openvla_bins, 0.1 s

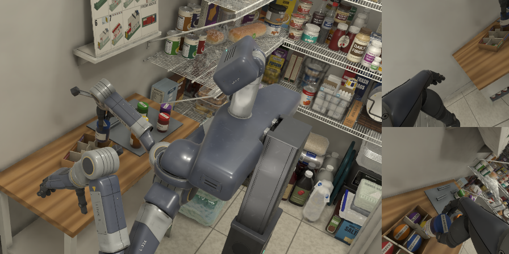R -336 -17 1543, -18 81 56, 9 -55 83, 44, tips 15 16 124, 24 75 125, 6 75 125, -10 42 56, -22 41 51. L -336 198 1091, -18 81 56, 85 41 -32, 96, tips 15 12 123, 21 -106 124, 4 -106 125, -13 -107 122, -28 -104 102. Base. Camera 1070, 18 -81 -56

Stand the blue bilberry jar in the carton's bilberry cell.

124 134 119 128 128 128 77 128 128 128 128 128 128 128 128 128 128 128 128 128 128 128 128 128 128 128 128 128 255 128 128 128 128 128 128 128 128 128 128 128 128 128 128 128 128 128 128
